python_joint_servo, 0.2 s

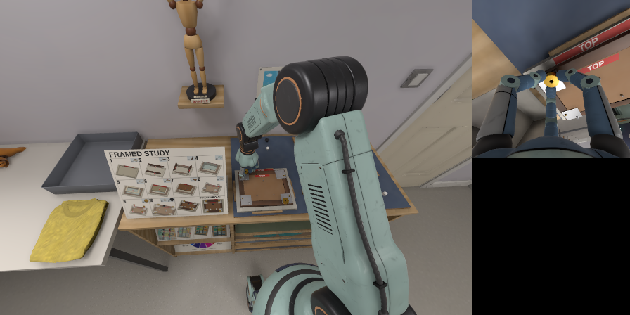R joints -15 40 103 -2 33 165, 479 129 58, 0 0 -100, -86 -51 0, 20, tips 0 -18 146, 15 9 146, -16 9 146. Torso joints 312. Base. Camera 44 205 737, 60 -4 -80, -7 -100 0
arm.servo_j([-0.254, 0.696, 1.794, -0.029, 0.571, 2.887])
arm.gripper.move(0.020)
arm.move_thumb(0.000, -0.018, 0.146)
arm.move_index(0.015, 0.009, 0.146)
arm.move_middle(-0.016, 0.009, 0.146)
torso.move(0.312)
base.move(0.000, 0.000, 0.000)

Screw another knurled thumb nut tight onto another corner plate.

arm.servo_j([-0.254, 0.694, 1.795, -0.029, 0.573, 2.904])
arm.gripper.move(0.024)
arm.move_thumb(0.000, -0.021, 0.146)
arm.move_index(0.018, 0.011, 0.146)
arm.move_middle(-0.019, 0.010, 0.146)
